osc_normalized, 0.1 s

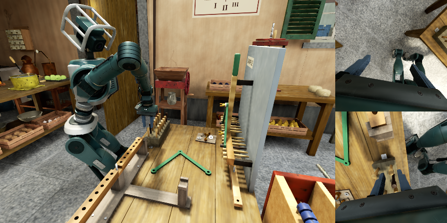R 317 -213 128, 0 -1 -100, -89 46 0, 34. L 298 279 294, 0 0 -100, 0 -100 0, 110. Base. Camera 223 -1120 571, 21 91 -37, 97 -23 -1

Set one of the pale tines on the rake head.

[0.002, -0.002, -0.045, 0.000, 0.000, 0.000, 0.39, 0.000, 0.000, 0.000, 0.000, 0.000, 0.000, -1.00, 0.000, 0.000, 0.000]
